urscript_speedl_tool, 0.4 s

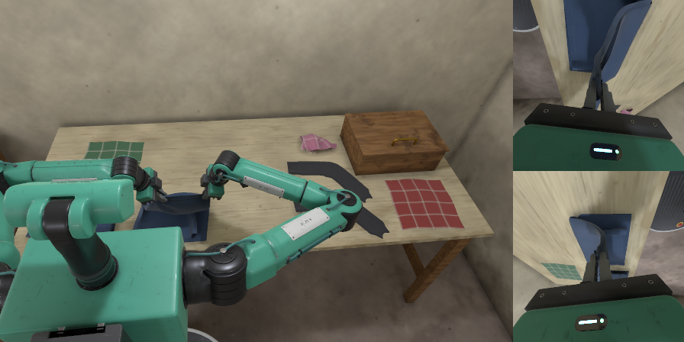R -147 983 779, -39 91 15, 11 20 -97, 5. L -293 975 759, 36 90 23, -12 -21 97, 9. Base. Camera 1169, 3 74 67, 100 -3 0

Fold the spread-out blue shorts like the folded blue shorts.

speedl(in_tool([0.020, 0.092, 0.052, 0.27, 0.00, -0.11]), a=5) # right
rq_move(245) # right
speedl(in_tool([0.023, -0.100, 0.052, -0.27, 0.01, 0.09]), a=5) # left
rq_move(244) # left
set_base([0.000, 0.000, 0.000])
